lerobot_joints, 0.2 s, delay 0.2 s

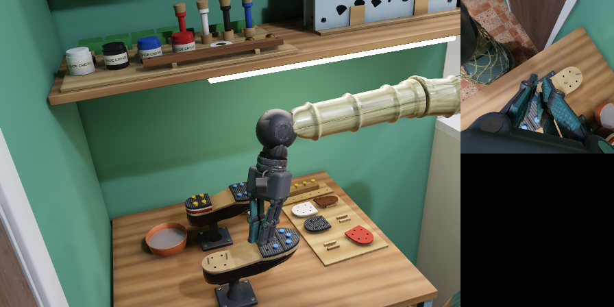R joints 120 13 88 102 -45 -72 -42, 503 248 201, -23 29 -93, 79 62 0, 11. Torso joints 400. Base. Camera -201 464 792, 86 -20 -46, -28 -96 -10
{"j1.pos": 120.5, "j2.pos": 12.6, "j3.pos": 88.2, "j4.pos": 102.3, "j5.pos": -45.5, "j6.pos": -72.0, "j7.pos": -41.7, "grip.pos": 10, "t1.pos": 399.9, "forward.pos": 0.0, "left.pos": 0.0, "turn_left.pos": 0.0}

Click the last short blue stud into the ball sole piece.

{"j1.pos": 120.3, "j2.pos": 12.7, "j3.pos": 87.7, "j4.pos": 102.9, "j5.pos": -45.9, "j6.pos": -71.3, "j7.pos": -41.7, "grip.pos": 0, "t1.pos": 399.9, "forward.pos": 0.2, "left.pos": 0.0, "turn_left.pos": 0.0}
